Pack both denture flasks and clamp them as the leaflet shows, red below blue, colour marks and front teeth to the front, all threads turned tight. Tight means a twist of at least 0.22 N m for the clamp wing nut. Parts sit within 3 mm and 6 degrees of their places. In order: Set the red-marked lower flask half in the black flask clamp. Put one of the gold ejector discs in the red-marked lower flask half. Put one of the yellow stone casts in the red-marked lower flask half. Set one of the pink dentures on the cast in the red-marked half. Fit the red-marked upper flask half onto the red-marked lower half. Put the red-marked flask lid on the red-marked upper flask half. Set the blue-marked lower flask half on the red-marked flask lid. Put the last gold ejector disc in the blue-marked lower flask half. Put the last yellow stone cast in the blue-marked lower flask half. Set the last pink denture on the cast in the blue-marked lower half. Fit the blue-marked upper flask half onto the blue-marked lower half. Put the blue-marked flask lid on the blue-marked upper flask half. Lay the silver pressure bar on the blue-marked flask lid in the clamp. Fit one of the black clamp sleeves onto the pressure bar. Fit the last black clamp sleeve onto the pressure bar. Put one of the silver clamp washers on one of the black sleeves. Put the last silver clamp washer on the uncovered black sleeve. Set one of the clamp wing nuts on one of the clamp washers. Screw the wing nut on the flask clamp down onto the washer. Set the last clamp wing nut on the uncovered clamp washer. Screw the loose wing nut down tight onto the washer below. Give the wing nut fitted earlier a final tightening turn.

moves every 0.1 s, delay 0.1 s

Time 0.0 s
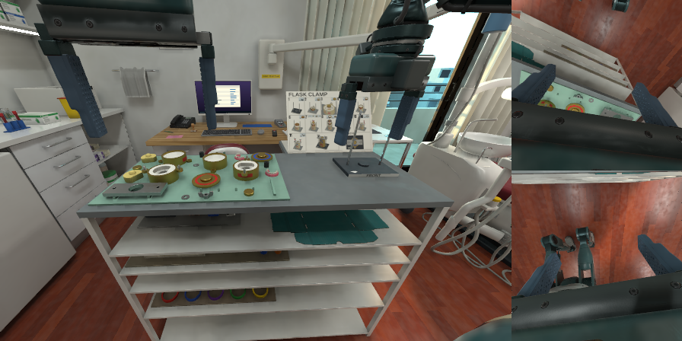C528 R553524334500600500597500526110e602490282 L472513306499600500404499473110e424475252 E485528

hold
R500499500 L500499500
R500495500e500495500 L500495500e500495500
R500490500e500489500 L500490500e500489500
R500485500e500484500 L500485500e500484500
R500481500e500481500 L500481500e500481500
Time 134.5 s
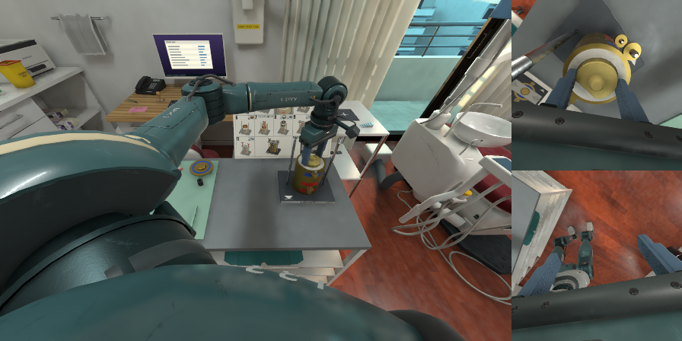C545 R616517247500600500574500433110e599484177 L547600366500600500419500442056e473545353 E542545

hold
L500500500500499500510
hold
hold
hold
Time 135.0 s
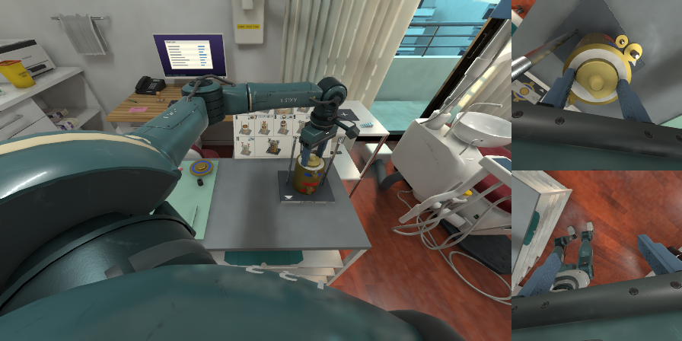C545 R616517247500600500574500433110e599484177 L547600366500600500419500441066e473545353 E542545

L500493500
L500481499
L500465500
L500449500
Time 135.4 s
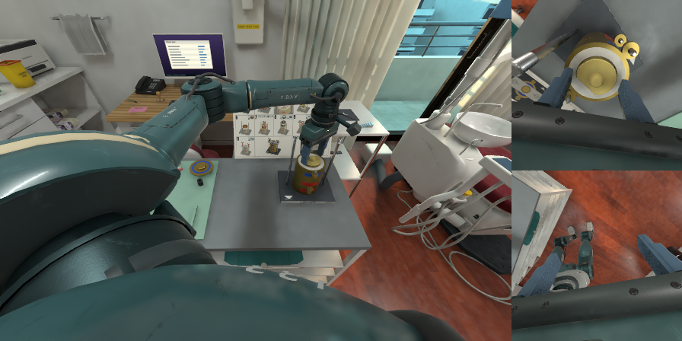C545 R616517247500600500574500433110e599484177 L547596366500600500419500441066e472543353 E542545

L490446501500498500500
L473454505500493500500
L456471509500489500500
L444488512500486500500
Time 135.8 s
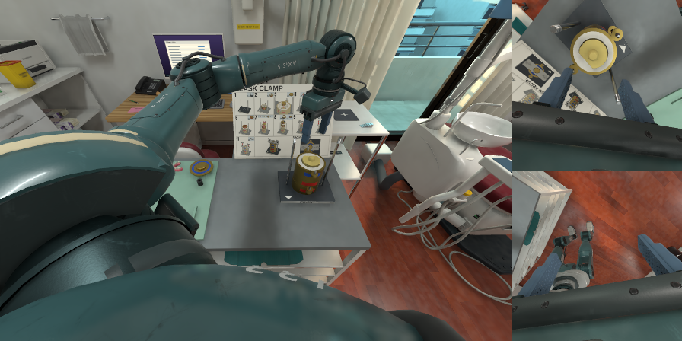C545 R616517247499600500574501433110e599484178 L541575367500600500422500437066e468534353 E542545

L438500513500483501500
L436507512500482501500
L438511512500481500500
L439515512499481500500
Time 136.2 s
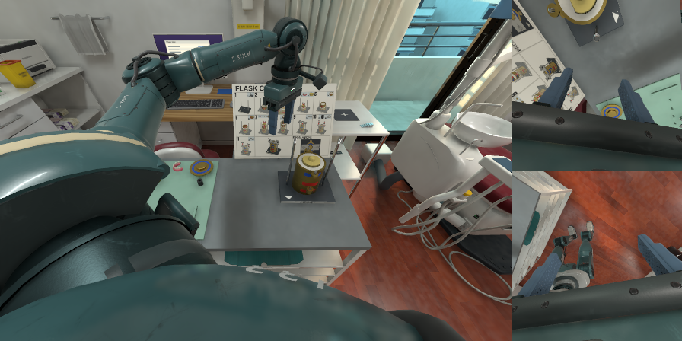C545 R616517247499600500574501433110e599484177 L515573372500600501440501420066e445535351 E542545

L440519512499480501500
L440523512500479501500
L441525512500480500500
L442525511500480500500
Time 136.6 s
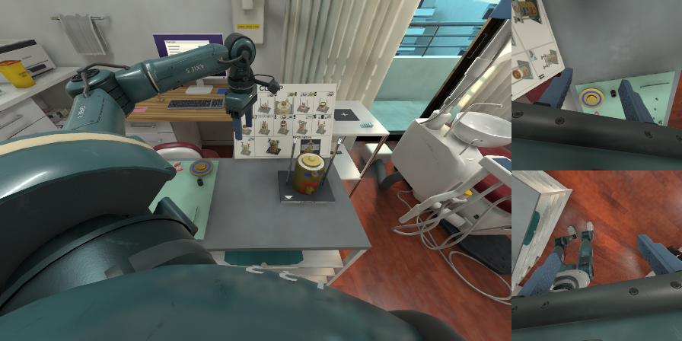C545 R616517247499600500574501433110e599484177 L489581378500600500467500406066e423538343 E542545

L442525511500479501500
L442525512500479501500
L442525512500480500500
L442525511500480500500
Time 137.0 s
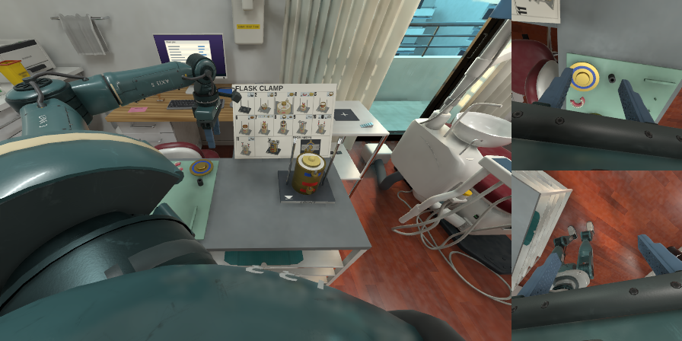C545 R616517247499600500574501433110e599484177 L463593382500600500497500400066e408538331 E542545

L442526511500480500500e482498481
L441526512501479500500e486499484
L446528511501481500500e491500491
L452535509500483501500
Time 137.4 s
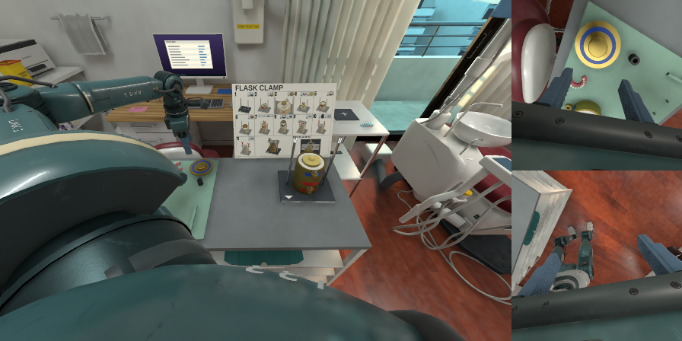C545 R616517247499600500574501433110e599484178 L438604387501600500528500404066e400536323 E542545

L464538507500487501500
L481536504500493500500
L493525502
L498511500
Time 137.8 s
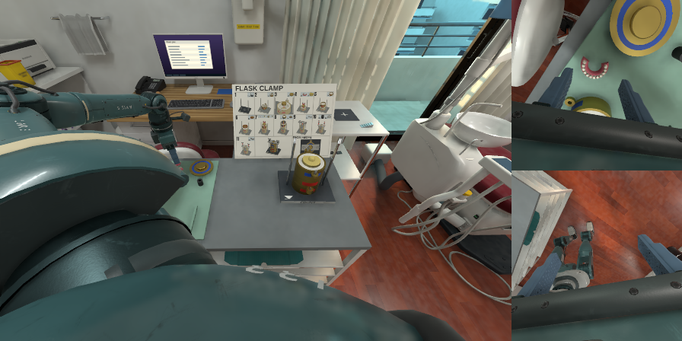C545 R616517247500600500574500433110e599484177 L422620390500600499546499411066e401537324 E542545

L500502500501500501500
hold
hold
L500511501
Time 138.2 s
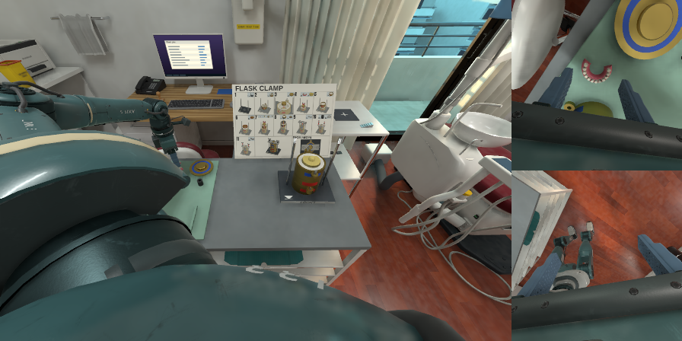C545 R616517247500600500574501433110e599484177 L421622390500600500547501411066e401537324 E542545

L501521501
L501522501
L500516501
L499508500
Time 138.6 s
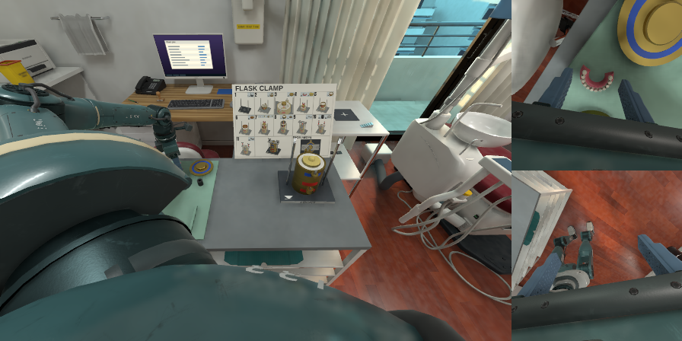C545 R616517247500600500574500433110e599484177 L422629391500600500546500411066e404539327 E542545

hold
hold
L500499500500500500482
hold
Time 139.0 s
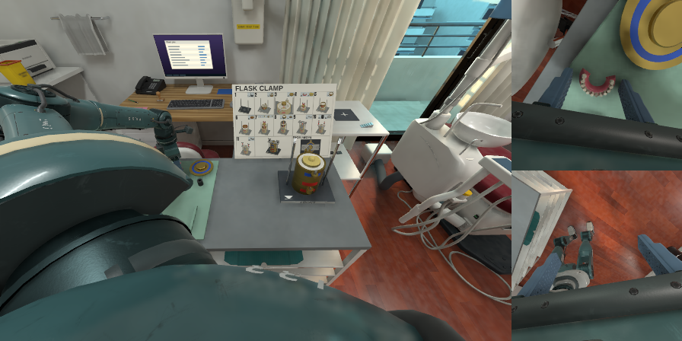C545 R616517247500600500574500433110e599484177 L421631391500600500547500411066e404539328 E542545

hold
hold
hold
hold
L500486500
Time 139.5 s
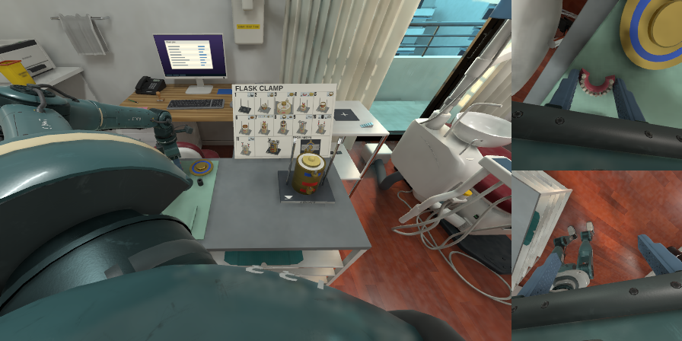C545 R616517247500600500574500433110e599484177 L421631391500600500547500411050e404539327 E542545

L501470500
L504454499500499499500
L510444498499498499500
L526447495499493500500e493499492
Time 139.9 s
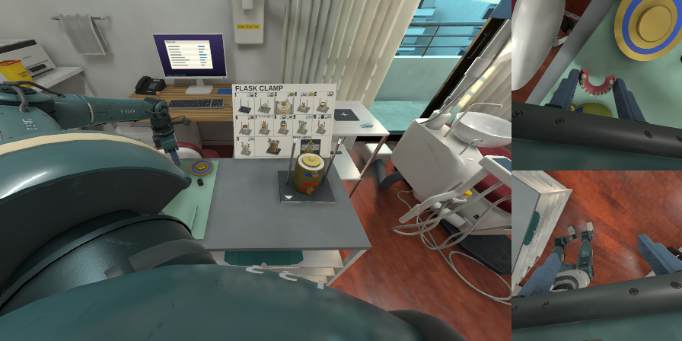C545 R616517247500600500574500433110e599484177 L422619391500600501547500412050e401537324 E542545

L544457491499488500500e500503500
L556466489500485500500
L559474488500484500500
L561477488499484500500
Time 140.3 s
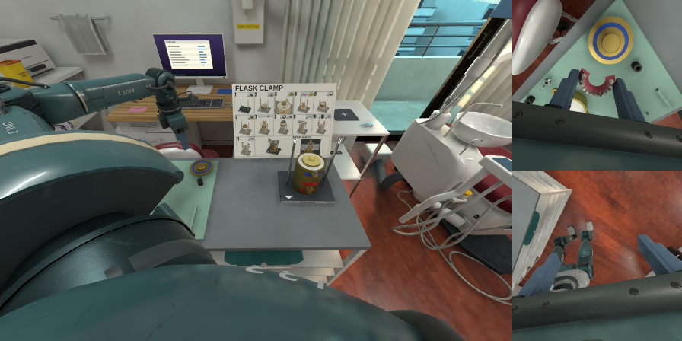C545 R616517247500600500574500433110e599484178 L439599387500600501560500420050e400537323 E542545

L562477488499483500500
L562477488499483500500
L561477488500483499500
L561476487500483499500
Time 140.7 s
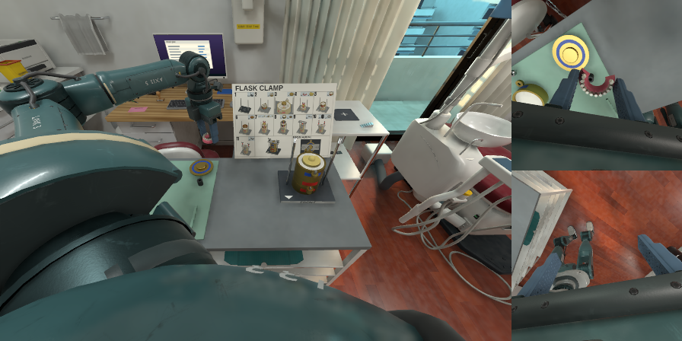C545 R616517247500600500574500433110e599484177 L465589382500600500578500437050e409538333 E542545

Re501500500 L560477487499484500500e538496527
L561478488499484500500
L562479488500484500500
L563482487500484500500
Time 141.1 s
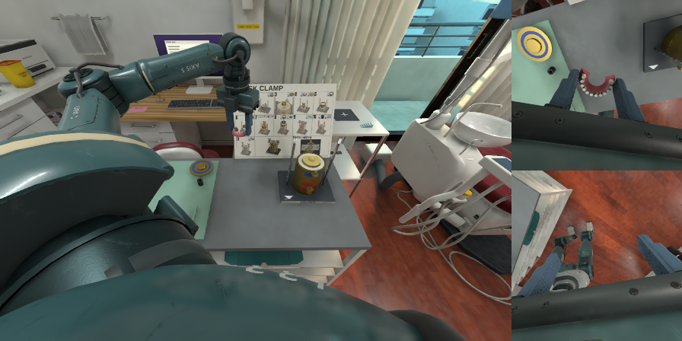C545 R616517247500600500574500433110e599484177 L492579377500600500591500459050e426537344 E542545

L563486487500485499500
L563490487500486499500
L564494487500486500500e556491508
L564499487500487500500
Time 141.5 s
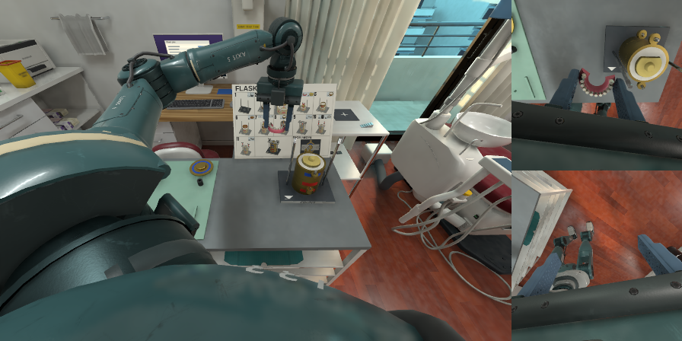C545 R616517247500600500574500433110e599484177 L520572371500600500598500480050e449535352 E542545

L561506488500489500500
L543526491500492499500
L523544495500495499500
L507547500
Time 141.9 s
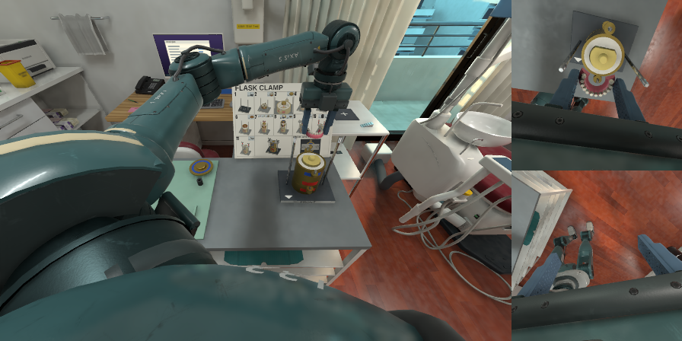C545 R616517247500600500574501433110e599484178 L544576366500600500600500497050e471534353 E542545

L501538501
L500521500
hold
hold
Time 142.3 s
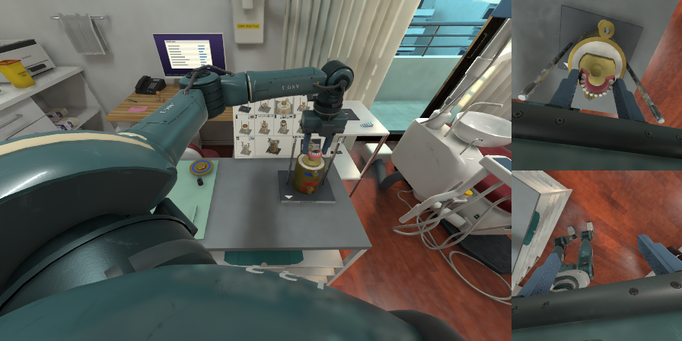C545 R616517247500600500574500433110e599484177 L547591366500600500600500499050e473541353 E542545

hold
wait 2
L500501500
L500503501
L500505501500501500500
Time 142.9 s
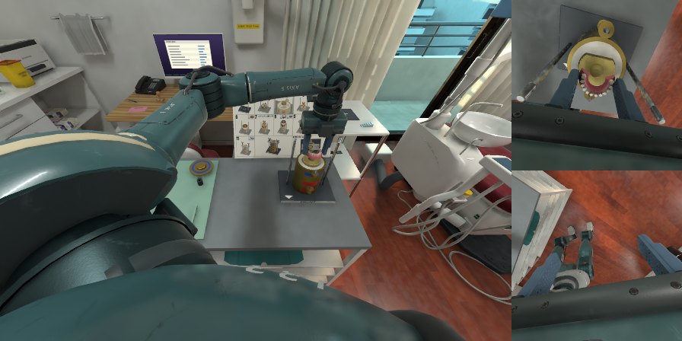C545 R616517247500600500574500433110e599484178 L547592366500600500600500499050e472541353 E542545

L500505501
L500505500
L500505500
L500505500
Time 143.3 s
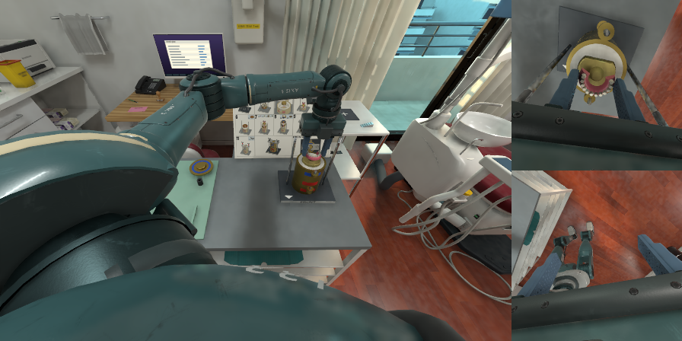C545 R616517247500600500574500433110e599484178 L547594366500600500600500498050e472542353 E542545

L500505500
L500505500
L500505500
L500505500
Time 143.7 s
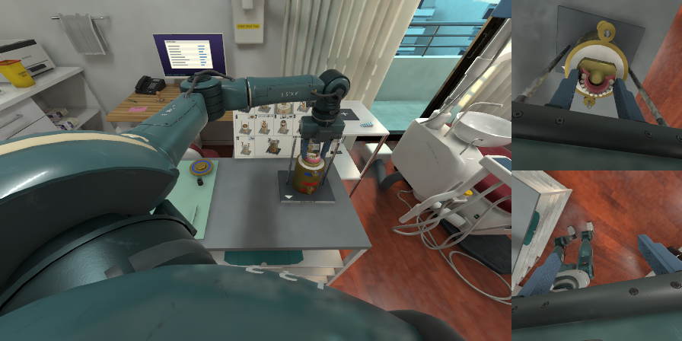C545 R616517247500600500574500433110e599484178 L547596366500600500600500498050e472543353 E542545

L500505500
hold
L500500500
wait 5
L500500500500500500511
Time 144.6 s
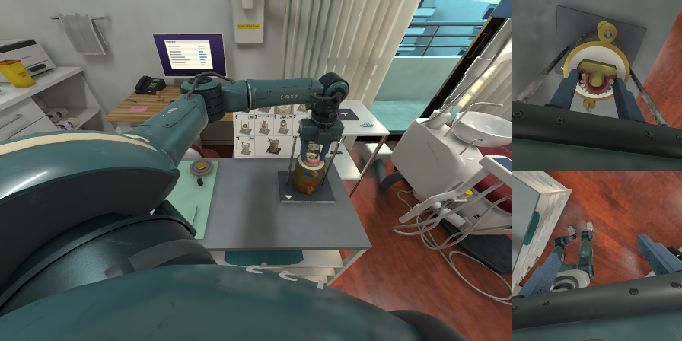C545 R616517247500600500574500433110e599484178 L547597366500600500600500498050e472543353 E542545

hold
hold
hold
hold
L500492500
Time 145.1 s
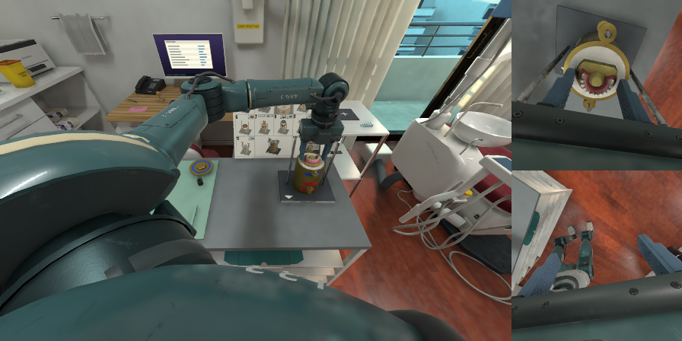C545 R616517247500600500574500433110e599484178 L547597366500600500600500498061e472543353 E542545

L500481500
L500465500
L499450500
L491446500500499500500
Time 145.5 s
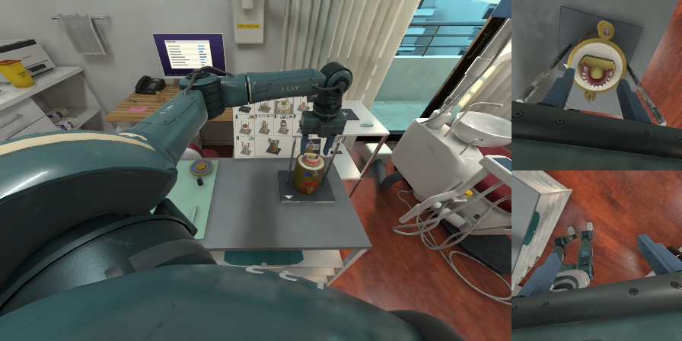C545 R616517247500600500574500433110e599484178 L547589366500600500600500498061e473540353 E542545

L478452501500497500540
L461468503500495501540
L447487503500494501540
L439499503499492500540
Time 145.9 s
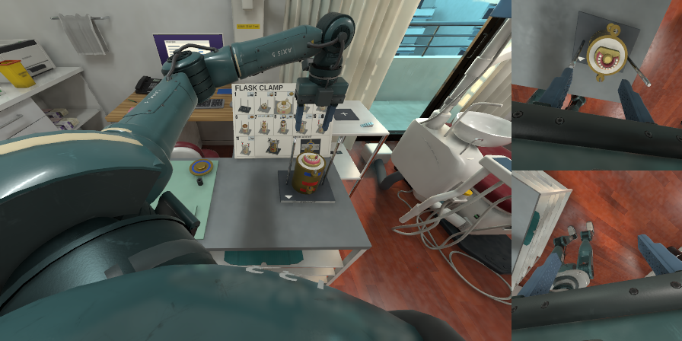C545 R616517247499600500574501433110e599484178 L537569367500600501600500502070e465532353 E542545

L437504504499492500500
L437507503500491501500
L438511503500491501500
L439514503499491500500
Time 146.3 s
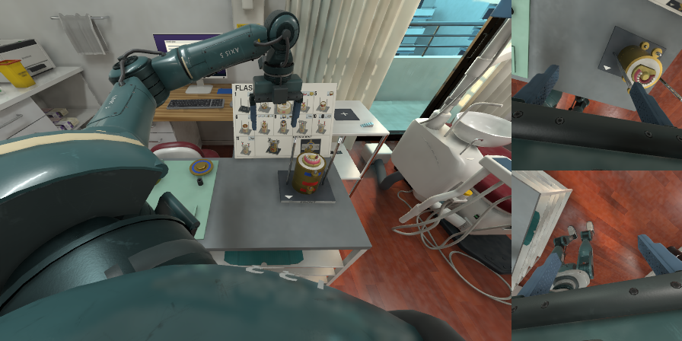C545 R616517247499600500574501433110e599484178 L510570368500600501599500514106e440534350 E542545

L438516503499490500500
L440517503500490501500
L440518503500490501500
L441518503500490500500
